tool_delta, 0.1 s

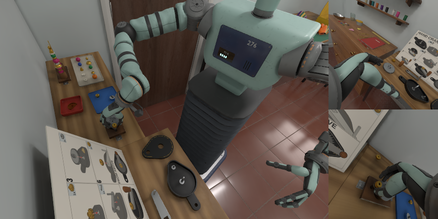R -158 536 374, 0 100 0, -98 0 -22, 28, tips 12 18 104, 20 59 105, 5 59 105. L 342 447 141, -88 45 12, 4 -19 98, 81, tips 13 10 103, 18 -89 104, 3 -89 105. Base. Camera 601, 6 76 65, 100 -8 0

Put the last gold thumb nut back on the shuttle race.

R490503493500500496501t500500500i500500500m500501501 L500500500 B500500500
